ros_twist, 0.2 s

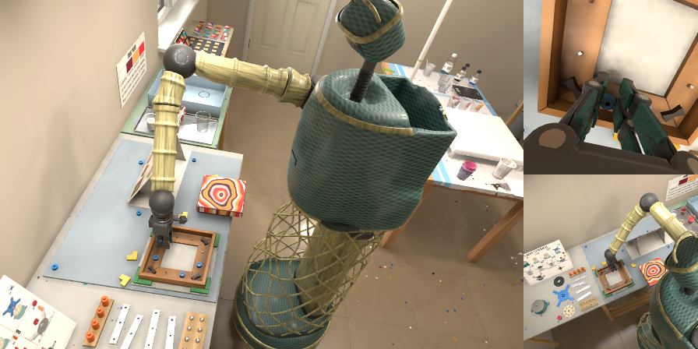R 648 47 863, -1 1 -100, 27 96 0, 19. Base. Camera 627 905 2067, -25 -69 -68, -97 19 16

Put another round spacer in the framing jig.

twist: {linear: {x: 0.006, y: 0.001, z: -0.030}, angular: {x: 0.00, y: 0.00, z: 0.00}}
gripper: {position: 0.000}
cmd_vel: {linear: {x: 0.000, y: 0.000}, angular: {z: 0.00}}
